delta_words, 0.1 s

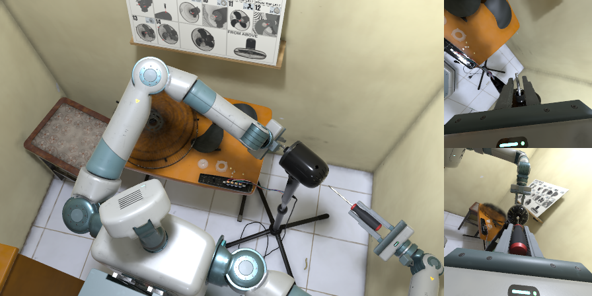R 394 1265 390, -69 3 73, 62 -50 61, 30. L 163 1277 634, 39 86 33, 61 -51 61, 25. Base. Camera 2259, -3 90 44, 100 3 0

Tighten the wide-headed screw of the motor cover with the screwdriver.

R right 0 close 30 L right 0 tipaway 0 B500500500
